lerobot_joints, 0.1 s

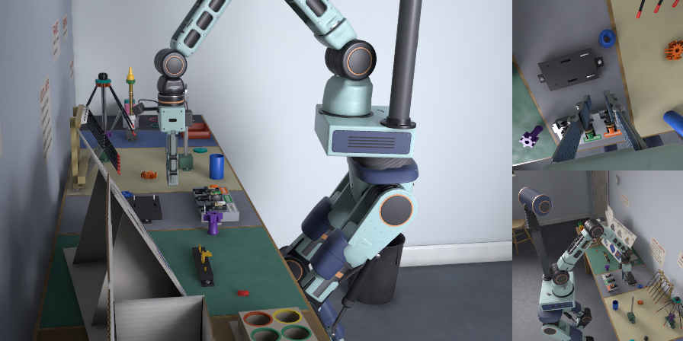R joints -18 39 3 105 -3 37 12, 486 163 813, -1 0 -100, 16 -99 0, 31. Torso joints 323. Base. Camera 346 1745 1322, -4 -95 -30, -100 3 4
{"j1.pos": -17.6, "j2.pos": 39.2, "j3.pos": 2.6, "j4.pos": 104.7, "j5.pos": -2.5, "j6.pos": 37.0, "j7.pos": 12.2, "grip.pos": 22, "t1.pos": 323.2, "forward.pos": 0.0, "left.pos": 0.0, "turn_left.pos": 0.0}

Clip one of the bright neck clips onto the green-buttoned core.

{"j1.pos": -17.4, "j2.pos": 44.2, "j3.pos": 2.5, "j4.pos": 95.9, "j5.pos": -2.6, "j6.pos": 40.3, "j7.pos": 11.8, "grip.pos": 22, "t1.pos": 323.2, "forward.pos": 0.0, "left.pos": 0.0, "turn_left.pos": 0.0}
